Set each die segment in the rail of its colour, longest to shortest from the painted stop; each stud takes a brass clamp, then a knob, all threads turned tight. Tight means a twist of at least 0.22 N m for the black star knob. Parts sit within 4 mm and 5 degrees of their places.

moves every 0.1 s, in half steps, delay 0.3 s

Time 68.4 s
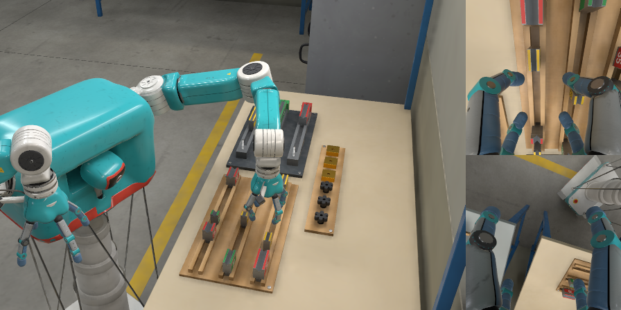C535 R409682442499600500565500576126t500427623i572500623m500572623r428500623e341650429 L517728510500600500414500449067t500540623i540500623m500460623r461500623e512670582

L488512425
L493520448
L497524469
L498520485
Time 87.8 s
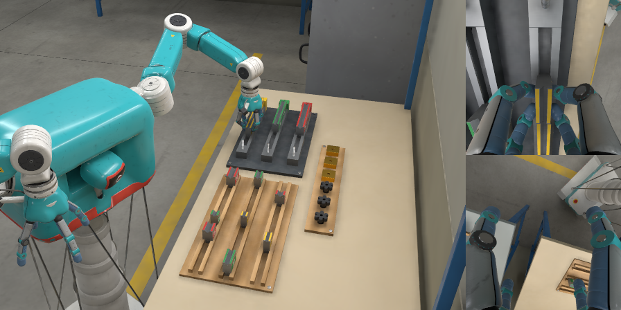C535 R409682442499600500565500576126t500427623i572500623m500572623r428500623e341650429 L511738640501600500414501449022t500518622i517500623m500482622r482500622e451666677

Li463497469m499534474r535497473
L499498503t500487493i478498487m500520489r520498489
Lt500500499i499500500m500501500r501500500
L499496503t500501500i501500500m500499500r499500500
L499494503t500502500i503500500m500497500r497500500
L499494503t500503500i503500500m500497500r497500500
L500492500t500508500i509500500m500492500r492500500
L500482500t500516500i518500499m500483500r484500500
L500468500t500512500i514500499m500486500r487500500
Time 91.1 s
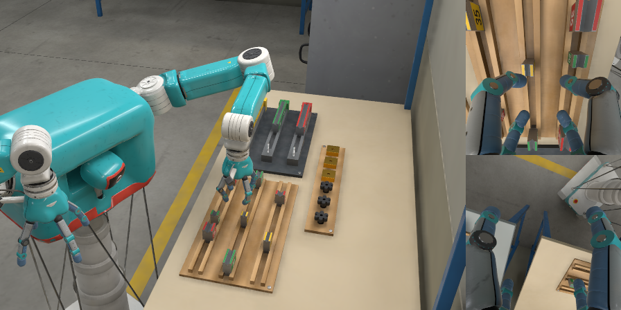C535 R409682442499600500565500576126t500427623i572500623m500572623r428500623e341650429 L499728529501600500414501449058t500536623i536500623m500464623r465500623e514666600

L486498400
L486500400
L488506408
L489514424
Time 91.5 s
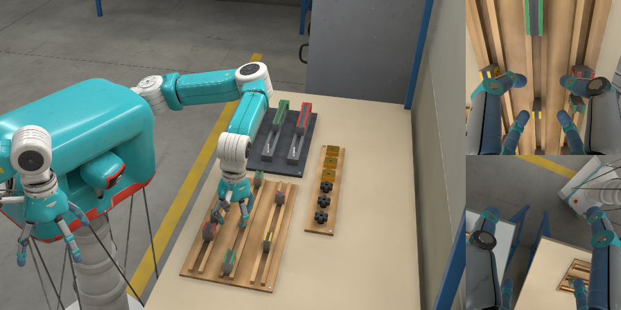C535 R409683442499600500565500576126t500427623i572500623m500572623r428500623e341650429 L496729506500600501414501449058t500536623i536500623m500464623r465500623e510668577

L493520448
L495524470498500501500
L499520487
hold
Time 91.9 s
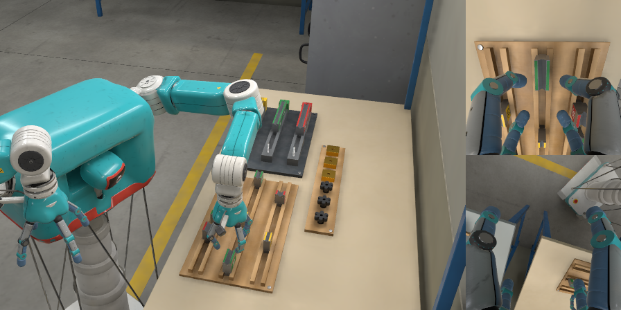C535 R409683442499600500565500576126t500427623i572500623m500572623r428500623e341650429 L494732489501600501414501449058t500536623i536500623m500464623r465500623e503672561

hold
hold
L498508501t500496500i495500500m500505500r505500500
L498520501499502498500
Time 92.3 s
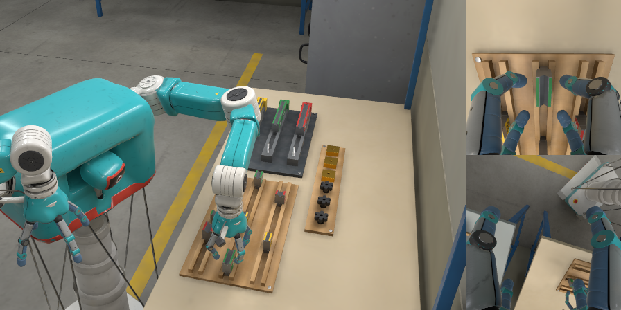C535 R409683442499600500565500576126t500427623i572500623m500572623r428500623e341650429 L494735487500600500414500449058t500536623i536500623m500464623r465500623e502674559

L498526501t500496500i495500500
L498524501t500496500i495500500m500505500r505500500
L498520501t500496500i495500500m500504500r504500500
L498514501t500496500i495500500m500504500r504500500
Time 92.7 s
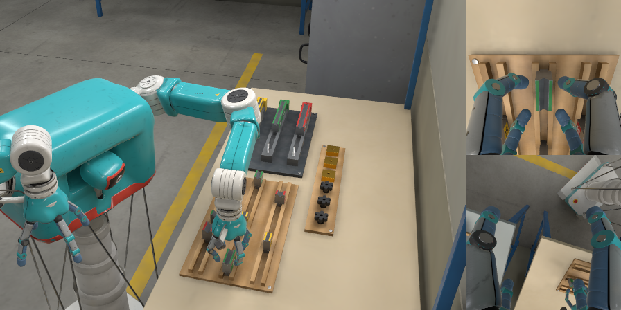C535 R409683442499600500565500576126t500427623i572500623m500572623r428500623e341650429 L494739487501600500414501450050t500532623i532500623m500468623r469500623e502676559

Lt500496500i495500500m500504500r505500500
Lt500496500i495500500m500504500
Lt500496500i495500500m500504500r504500500
Lt500496500i495500500m500504500r505500500
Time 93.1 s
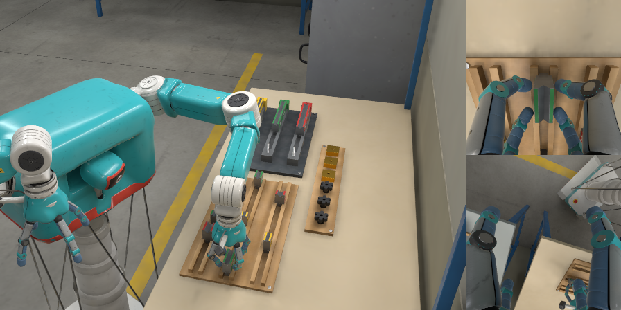C535 R409683442499600500565500576126t500427623i572500623m500572623r428500623e341650429 L494742487501600500414500450041t500527623i527500623m500473623r473500623e502678559

Lt500496500i495500500m500504500r499500500
Lt500501500i500500499m500505500r499500500
Lt500496499i492500497m500507498r509500497
Lt500484493i476500488m500521489r525500488
Lt500478489i470500483m500527484r531500483
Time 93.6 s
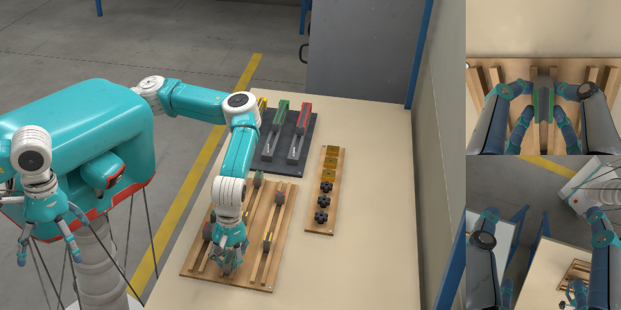C535 R409683442499600500565500576126t500427623i572500623m500572623r428500623e341650429 L494742487501600500414500450033t500524623i523500623m500478623r475500623e502678559

hold
Lt500481490i473500484
hold
L498494501
L498482501
L498466501
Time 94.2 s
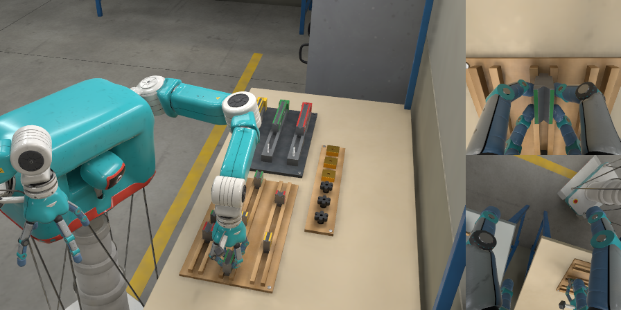C535 R409683442499600500565500576126t500427623i572500623m500572623r428500623e341650429 L494743487501600500414500450028t500522622i520500622m500480622r478500623e502678559

L498448501t500479488i470500481m500529482r531500481
L499432506t500480489i471501482m500527483r529501482
L505426530t500478487i468501479m500530480r533501479
L513434558t500476485i465501475m500533476r535501475
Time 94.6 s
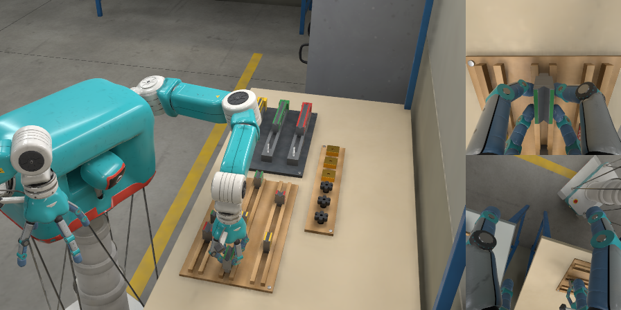C535 R409683442499600500565500576126t500427623i572500623m500572623r428500623e341650429 L494737487501600500414500450028t500521622i520500623m500480622r478500623e502675559

L520456582t500475484i464501474m500534475r537501474e533466581
L522478598e535476592
L525490605i464501474e533488600
L526496604e527494601
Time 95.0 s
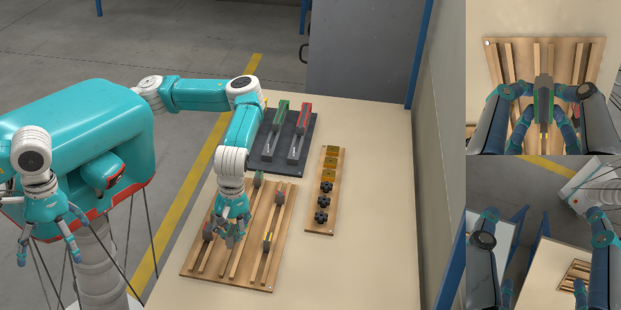C535 R409683442499600500565500576126t500427623i572500623m500572623r428500623e341650429 L497724498501600499414500450028t500521622i520500622m500480622r479500622e507667571

L526496604e518494602
L525496605e511496602
L525496605e503498605
L525496605e495498603
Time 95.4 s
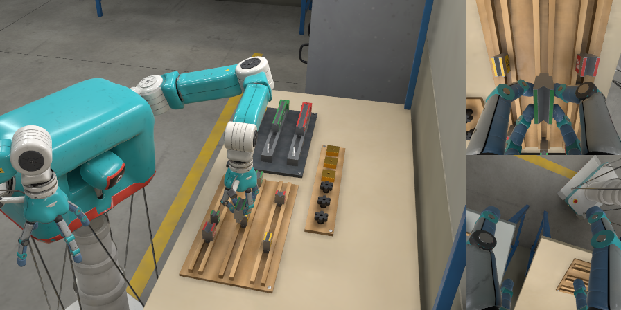C535 R409683442499600500565500576126t500427623i572500623m500572623r428500623e341650429 L503724521501600499414500450028t500521622i520500622m500480622r479500622e513665593

L524496604e488500603
L525494603e479500601
L526496604e469496600
L526496604
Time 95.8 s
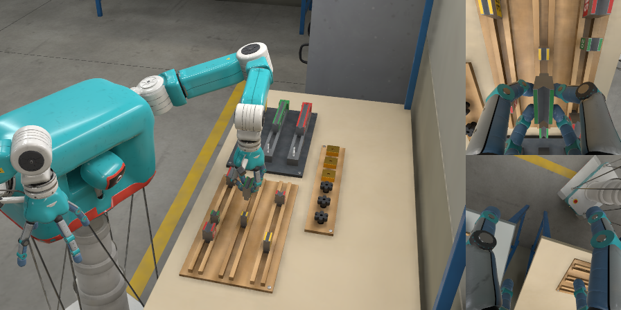C535 R409682442499600500565500576126t500427623i572500623m500572623r428500623e341650429 L509724544500600499414500450028t500521622i520500622m500480622r479500622e512664617

L524494604
L524494604
L525494603
L525496603
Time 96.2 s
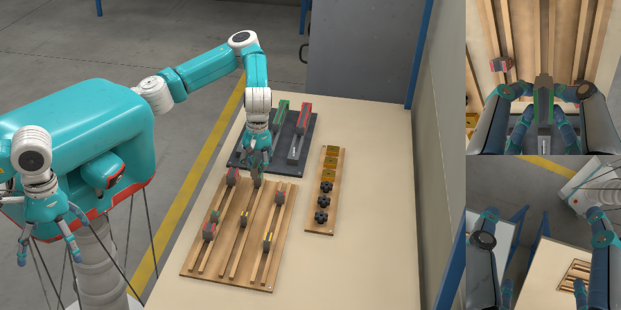C535 R409683442499600500565500576126t500427623i572500623m500572623r428500623e341650429 L515724567500600500414500450028t500521622i520500622m500480622r479500622e504664639

L525496605
L525496605
L525496603
L525494603
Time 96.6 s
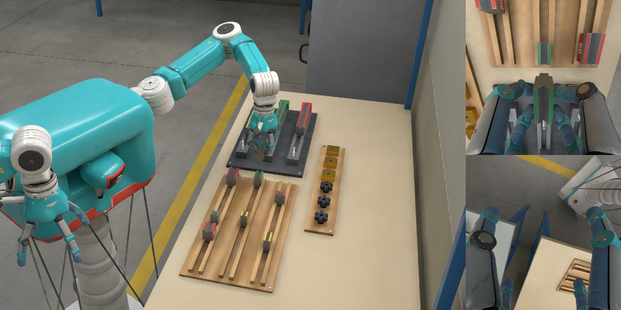C535 R409682442499600500565500576126t500427623i572500623m500572623r428500623e341650429 L520724590500600500414500450028t500521622i520500622m500480622r479500622e490664657

L525494603
L525496603i464501474m499535474r537501473e453504530
L524500601e460504523
L522506590e470504517
